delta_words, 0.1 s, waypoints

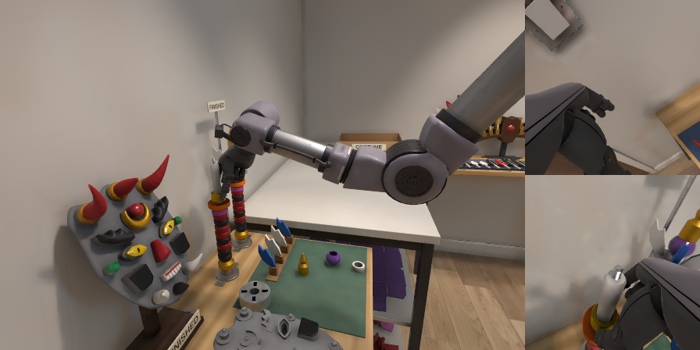R -125 255 676, -33 92 -20, -36 8 93, 22, tips 15 19 124, 22 67 126, 5 45 63, -12 43 56, -28 40 50. L -323 218 -53, 0 100 0, 94 0 -34, 96, tips 15 12 123, 26 -105 124, 5 -106 125, -16 -106 122, -40 -102 103. Base. Camera 500, -2 30 95, 100 6 0

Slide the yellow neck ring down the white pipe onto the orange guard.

R right 35 up 54 away 9 tipnear 1 tipleft 1 open 11t500492500i501511500m500499505r500498504l500499504 L right 0 B500500500
